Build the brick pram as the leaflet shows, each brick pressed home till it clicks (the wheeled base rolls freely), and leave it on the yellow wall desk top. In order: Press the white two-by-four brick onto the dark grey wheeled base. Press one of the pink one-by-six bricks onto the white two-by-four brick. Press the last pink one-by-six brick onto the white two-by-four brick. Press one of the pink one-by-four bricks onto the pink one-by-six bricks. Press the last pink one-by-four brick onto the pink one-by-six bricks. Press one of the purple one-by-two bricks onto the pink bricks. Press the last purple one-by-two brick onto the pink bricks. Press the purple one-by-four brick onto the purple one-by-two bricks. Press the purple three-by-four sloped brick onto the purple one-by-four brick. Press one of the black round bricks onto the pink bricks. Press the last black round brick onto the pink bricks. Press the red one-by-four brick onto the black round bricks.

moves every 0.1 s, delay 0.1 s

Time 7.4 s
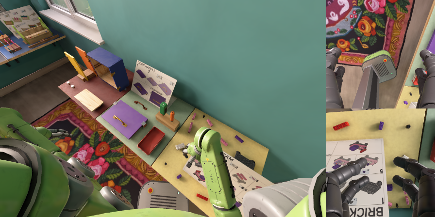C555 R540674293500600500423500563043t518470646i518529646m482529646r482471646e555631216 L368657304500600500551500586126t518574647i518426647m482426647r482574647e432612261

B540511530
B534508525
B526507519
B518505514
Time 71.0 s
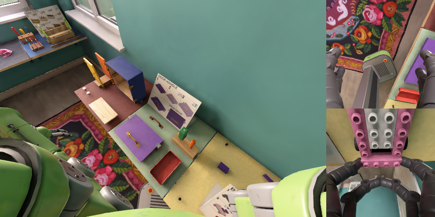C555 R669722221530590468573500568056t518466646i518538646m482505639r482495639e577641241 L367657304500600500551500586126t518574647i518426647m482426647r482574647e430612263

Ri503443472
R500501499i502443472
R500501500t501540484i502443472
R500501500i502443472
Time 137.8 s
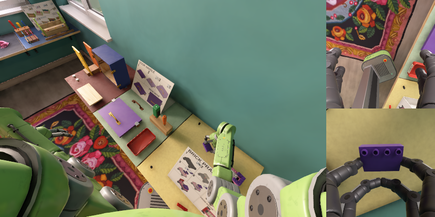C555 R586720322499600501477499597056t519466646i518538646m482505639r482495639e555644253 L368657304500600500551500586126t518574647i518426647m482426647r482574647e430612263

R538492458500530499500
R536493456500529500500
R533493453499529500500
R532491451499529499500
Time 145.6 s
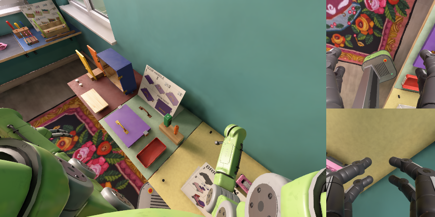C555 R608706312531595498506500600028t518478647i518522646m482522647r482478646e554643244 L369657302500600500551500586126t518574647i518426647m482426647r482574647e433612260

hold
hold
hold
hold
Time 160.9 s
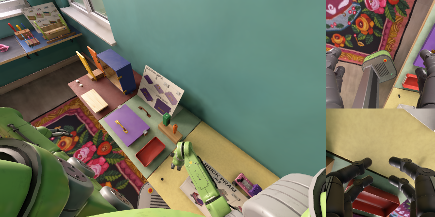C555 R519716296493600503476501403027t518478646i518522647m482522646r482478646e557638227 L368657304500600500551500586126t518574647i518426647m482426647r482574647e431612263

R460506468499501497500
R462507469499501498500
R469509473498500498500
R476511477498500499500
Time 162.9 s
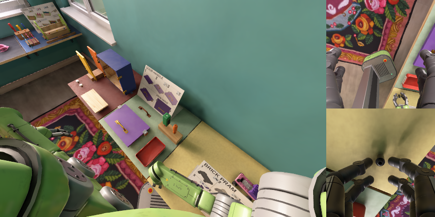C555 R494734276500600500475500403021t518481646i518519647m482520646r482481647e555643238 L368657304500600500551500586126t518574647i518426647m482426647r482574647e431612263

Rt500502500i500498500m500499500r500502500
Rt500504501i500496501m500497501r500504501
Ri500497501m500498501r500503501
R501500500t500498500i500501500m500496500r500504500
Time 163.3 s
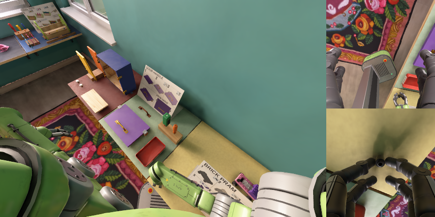C555 R494734276500600500475500403014t518485647i518515647m482516646r482485646e555643238 L368657304500600500551500586126t518574647i518426647m482426647r482574647e431612263

Rt500503498i500495498r500503498
Rt500508497i500489496m500492497r500508497
Rt500513495i500483493m500488494r500513494
R500496499t500513495i500482492m500488494r500513494
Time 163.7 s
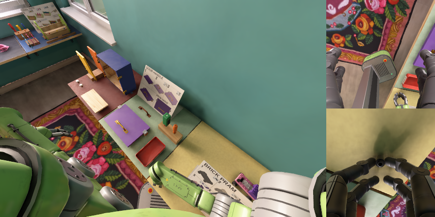C555 R495734277500600500475500403011t518486646i518514647m482511646r482491645e555643238 L368657304500600500551500586126t518574647i518426647m482426647r482574647e431612263

R500492499
R501484499
R503479501500501500500
R509476507500507500500
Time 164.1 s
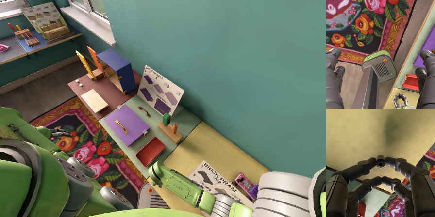C555 R495731276500600500475500403010t518487646i518514646m482507643r482495643e556642238 L368657304500600500551500586126t518574647i518426647m482426647r482574647e431612263

R519478514500514500500
R530484523500519500500
R537490530500520500500
R541493533500520499500
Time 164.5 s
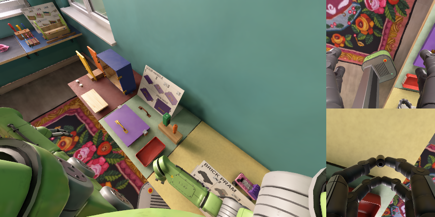C555 R501722282499600500459500409010t518487646i518514646m482507643r482495643e559641234 L368657304500600500551500586126t518574647i518426647m482426647r482574647e431612263

R542494533500520499500
R542494534500521499500
R541494533501522499500
R542494533501522499500
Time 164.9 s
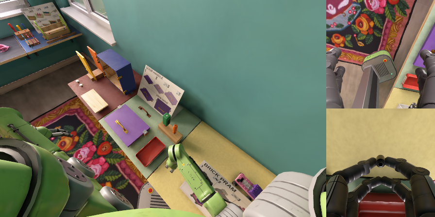C555 R518720296499600499434499425010t518487646i518514646m482507643r482495643e556640231 L368657304500600500551500586126t518574647i518426647m482426647r482574647e430612263

R543493533500523499500
R543493534500524499500
R544492535501525498500
R545492534501525498500
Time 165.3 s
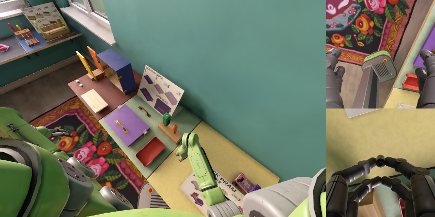C555 R536717309498600499413498450010t518487646i518514646m482507643r482495643e552641235 L368657304500600500551500586126t518574647i518426647m482426647r482574647e431612263

R545493533500525499500
R546493534500524499500
R546493534500522499500
R542493530500519499500
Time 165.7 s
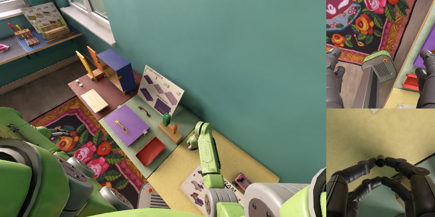C555 R554714323499600500401499483010t518487646i518514646m482507643r482495643e551641247 L368657304500600500551500586126t518574647i518426647m482426647r482574647e431612263

R536494525500516499500
R526495518501513499500
R518496512501510499500
R510498505
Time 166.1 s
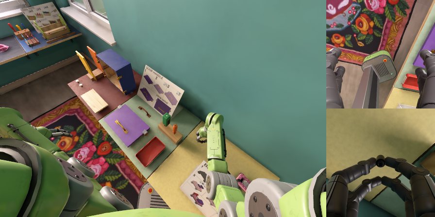C555 R569712334499600500400499507010t518487646i518514646m482507643r482495643e554639259 L368657304500600500551500586126t518574647i518426647m482426647r482574647e430612263

hold
R500500499
hold
hold
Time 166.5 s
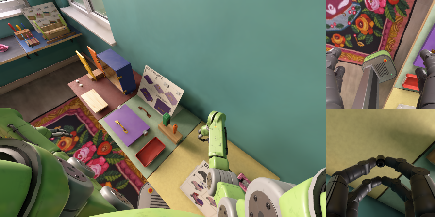C555 R571711336500600500401500511010t518487646i518514646m482507643r482495643e555639261 L368657304500600500551500586126t518574647i518426647m482426647r482574647e430612263

B496496500
B489488500
B481478500
B474469500
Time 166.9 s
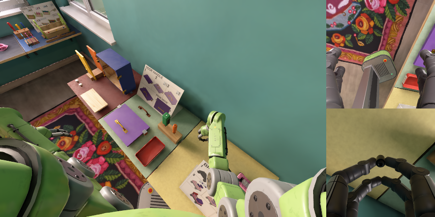C555 R572711335500600500401500511010t518487646i518514646m482507643r482495643e556639259 L368658303501600499551500586126t518574647i518426647m482426647r482574647e432612261

B467462501
B461456501
B457452500
B455449500
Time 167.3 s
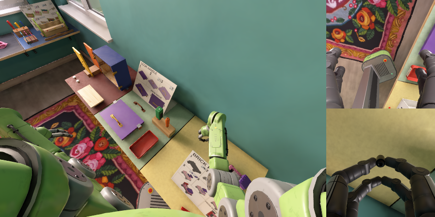C555 R572711335500600500401500511010t518487646i518514646m482507643r482495643e555639259 L368657303500600500551500586126t518574647i518426647m482426647r482574647e431612262

B454448501
B456450501
B458453500
B462457500
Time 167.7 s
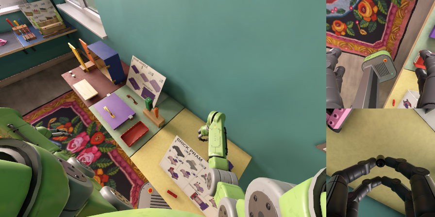C555 R571711336500600500401500511010t518487646i518514646m482507643r482495643e554639261 L367657304500600500551500586126t518574647i518426647m482426647r482574647e430612264

B467463500
B474470500
B481478500
B490488500
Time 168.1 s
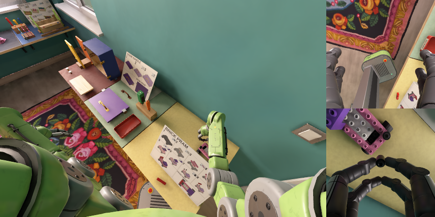C555 R570711336500600501401500511010t518487646i518514646m482507643r482495643e553639262 L367656305500600500551500586126t518574647i518426647m482426647r482574647e429612265

hold
hold
hold
hold
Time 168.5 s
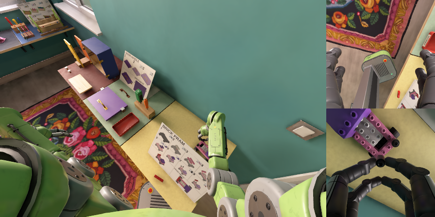C555 R571711336500600500401500511010t518487646i518514646m482507643r482495643e554639261 L367657304500600500551500586126t518574647i518426647m482426647r482574647e430612264

R502499498500501500500
hold
hold
hold
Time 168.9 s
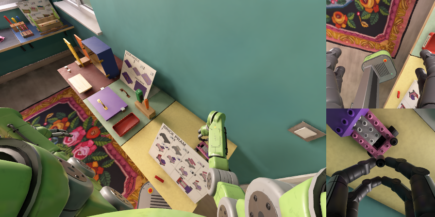C555 R571711336500600500401500512010t518487646i518514646m482507643r482495643e555639261 L368657304500600500551500586126t518574647i518426647m482426647r482574647e431612263

hold
hold
R500509503
R501517505
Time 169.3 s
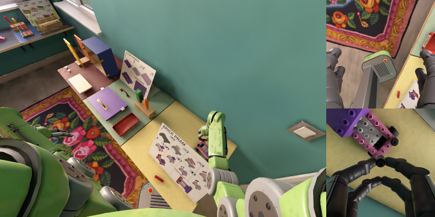C555 R571711336500600500401500512010t518487646i518514646m482507643r482495643e555639261 L368657304500600500551500586126t518574647i518426647m482426647r482574647e430612263

R501518504
R501513502
R501508500
hold
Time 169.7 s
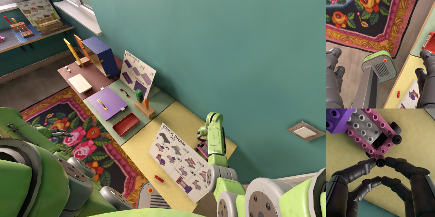C555 R571718338500600500401500512010t518487646i518514646m482507643r482495643e555639264 L367657304500600500551500586126t518574647i518426647m482426647r482574647e430612263

hold
hold
R500499499
hold
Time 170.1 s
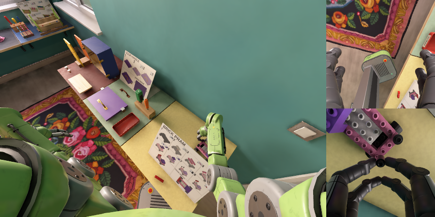C555 R571719338500600500401500512010t518487646i518514646m482507643r482495643e555639264 L368657304500600500551500586126t518574647i518426647m482426647r482574647e431612263

R501499499
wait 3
R503501499
R505502498
R505503499500501500500
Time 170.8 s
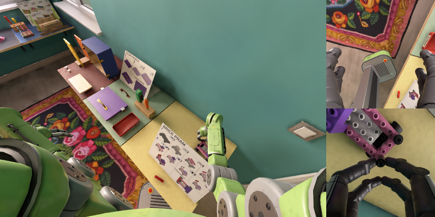C555 R572719338500600500401500512010t518487646i518514646m482507643r482495643e555639264 L368657304500600500551500586126t518574647i518426647m482426647r482574647e430612263

R503502499
R502501499
hold
hold
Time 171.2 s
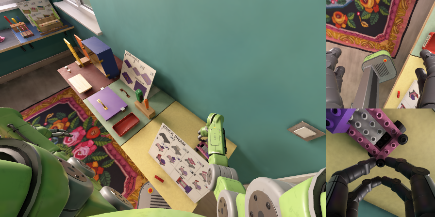C555 R573720337500600500401500513010t518487646i518514646m482507643r482495643e556639264 L368657304500600500551500586126t518574647i518426647m482426647r482574647e430612263

hold
R500500499
R500502499500500501500
hold
R501501500
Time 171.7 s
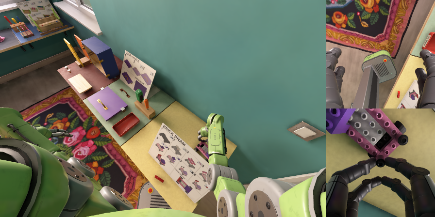C555 R573720337500600500401500513010t518487646i518514646m482507643r482495643e556639264 L368657304500600500551500586126t518574647i518426647m482426647r482574647e430612263

R501500500
R500501500
R500501499
R500501499
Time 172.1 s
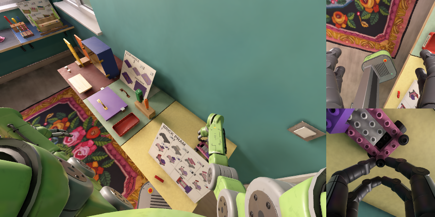C555 R573721338499600500401499513010t518487646i518513646m482507643r482495643e556639265 L368657304500600500551500586126t518574647i518426647m482426647r482574647e430612263

hold
hold
R501502498
R500503498
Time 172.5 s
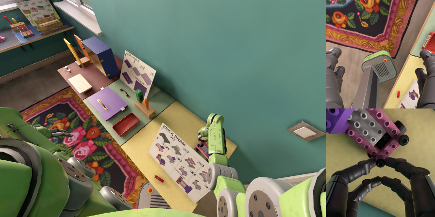C555 R573721338499600500401499513010t518487646i518513646m482507643r482495643e556639265 L368657304500600500551500586126t518574647i518426647m482426647r482574647e430612263

R500503498
R500503498
hold
hold
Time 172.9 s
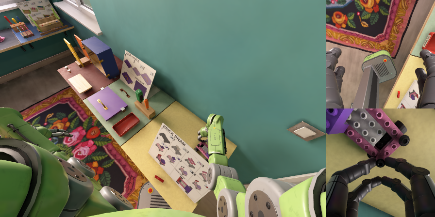C555 R573722338500600500401500513010t518487646i518513646m482507643r482495643e556639265 L368657304500600500551500586126t518574647i518426647m482426647r482574647e430612263

hold
R500502497501500501500
hold
R500502497501500501500
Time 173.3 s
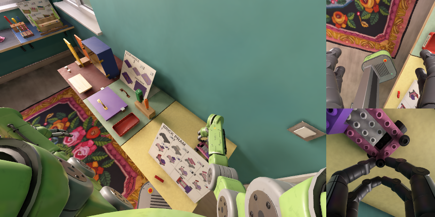C555 R573722337499600501401499513010t518487646i518513646m482507643r482495643e556640265 L368657304500600500551500586126t518574647i518426647m482426647r482574647e430612263

hold
R500502498
hold
Rt500509496i500487495m500494497r500506497
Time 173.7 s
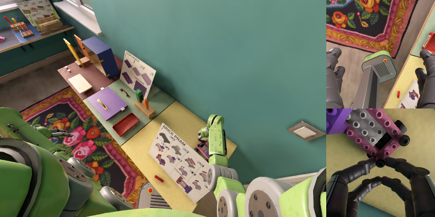C555 R573722337499600501401498513010t518487646i518513646m482507643r482495643e556640264 L368657304500600500551500586126t518574647i518426647m482426647r482574647e430612263

R500501499499500500500t500503499i500495499m500498499r500502499
R500499500498500499500t500499500i500501500m500501500r500499500
Rt500499500i500501500m500501500r500499500
Rt500498500i500502500m500502500r500498500
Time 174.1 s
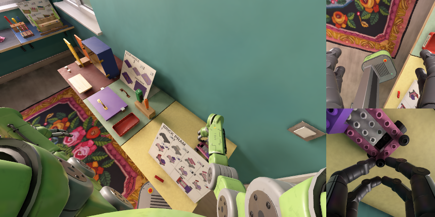C555 R573721338499600499401500513013t518486647i518515647m482508644r482494644e556639265 L368657304500600500551500586126t518574647i518426647m482426647r482574647e430612263

Rt500498500i500502500m500502500r500498500
Rt500495500i500505500m500506501r500493501
R500496499i500504500m500508502r500491502
R500492499m500508502r500491502
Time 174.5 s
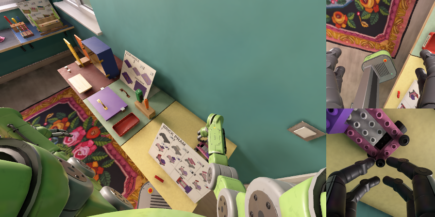C555 R573721337499600499401500513020t518482647i518518647m482512644r482489644e556639265 L368657304500600500551500586126t518574647i518426647m482426647r482574647e430612263

R501485499r500493502
R500478499t500498500i500502500m500505501r500494501
R499469498500497500500m500504501r500495501
R495461496500494500500
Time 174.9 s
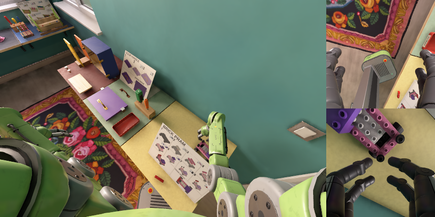C555 R573714337500600500401500512025t518479647i518521647m482519646r482480646e556639264 L368657304500600500551500586126t518574647i518426647m482426647r482574647e430612263

R489452491500490500500i500501500
R483446485500488500500m500501500
R477446481499487500500
R472449478499486500500
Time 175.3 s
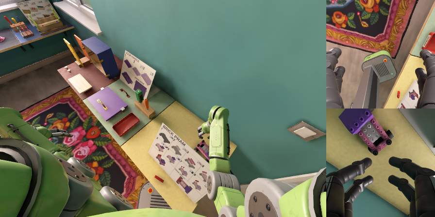C555 R568694333500600501400500498027t518478647i518522647m482521646r482478647e554637258 L368657304500600500551500586126t518574647i518426647m482426647r482574647e430612263

R468452475499485501500
R466455472499485501500
R464458470498485500500
R462462469498484500500
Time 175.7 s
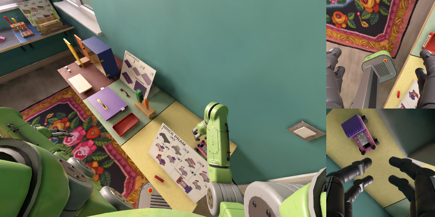C555 R554674323500600501403500478027t518478647i518522647m482522646r482478647e551632249 L368657304500600500551500586126t518574647i518426647m482426647r482574647e431612263

R460470467499484501500
R458480464499484501500
R457497463499484501500e507489474
R457513464499484501500
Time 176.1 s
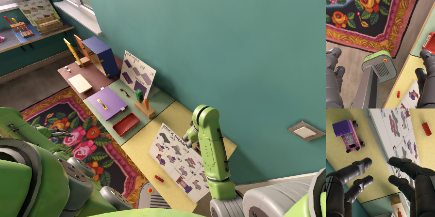C555 R537663310501600501410501456027t518478647i518522647m482522646r482478647e551626239 L368657304500600500551500586126t518574647i518426647m482426647r482574647e431612263

R460526466499484501500
R463535468499485501500
R465540471499487501500
R466542472499487501500
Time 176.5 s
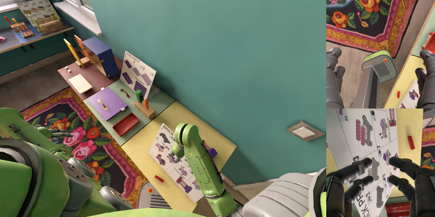C555 R521676297501600500421501438027t518478647i518522647m482522646r482478647e556629231 L368658304500600500551500586126t518574647i518426647m482426647r482574647e431613264

R466544472499487501500
R467544473500487501500
R469546474500487501500
R470548475500488502500
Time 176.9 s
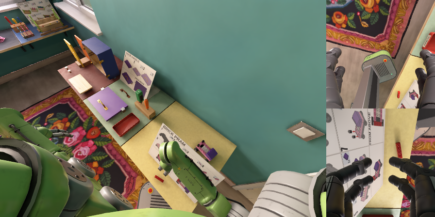C555 R507693286502600500434501425027t518478647i518522647m482522646r482478647e560636231 L368658304500600500551500586126t518574647i518426647m482426647r482574647e431613263

R474549478500488502500
R479548482500489502500
R485542487500491502500
R491536492500493501500
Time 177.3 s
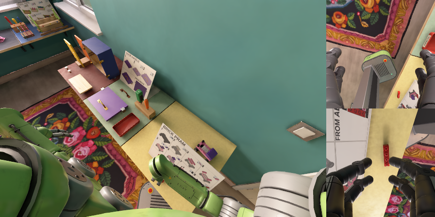C555 R496713278501600500447500415027t518478647i518522647m482522646r482478647e559640235 L368658304500600500551500586126t518574647i518426647m482426647r482574647e431613263

R496527495500495501500
R499518497
R500508499
hold
